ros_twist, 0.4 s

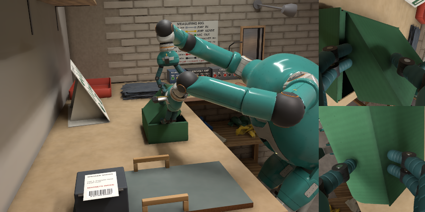R 515 -25 192, -7 5 -100, 98 -18 -8, 44, tips 0 -31 146, 12 30 146, -12 30 147. L 570 98 128, 22 -78 -59, 6 -59 80, 54, tips 0 35 146, 12 -36 146, -12 -37 146. Base. Camera 749 1202 455, -14 -95 -27, -99 16 -3

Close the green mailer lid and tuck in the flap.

right_twist: {linear: {x: 0.000, y: 0.001, z: -0.004}, angular: {x: 0.00, y: 0.00, z: 0.00}}
right_gripper: {position: 0.043}
right_thumb: {thumb_x: 0.000, thumb_y: 0.000, thumb_z: 0.000}
right_index: {index_x: 0.000, index_y: 0.000, index_z: 0.000}
right_middle: {middle_x: 0.000, middle_y: 0.000, middle_z: 0.000}
left_twist: {linear: {x: 0.085, y: 0.028, z: 0.016}, angular: {x: 0.16, y: -0.08, z: -0.19}}
left_gripper: {position: 0.055}
left_thumb: {thumb_x: 0.000, thumb_y: 0.003, thumb_z: 0.001}
left_index: {index_x: 0.000, index_y: 0.000, index_z: 0.000}
left_middle: {middle_x: 0.000, middle_y: -0.002, middle_z: 0.003}
cmd_vel: {linear: {x: 0.000, y: 0.000}, angular: {z: 0.000}}
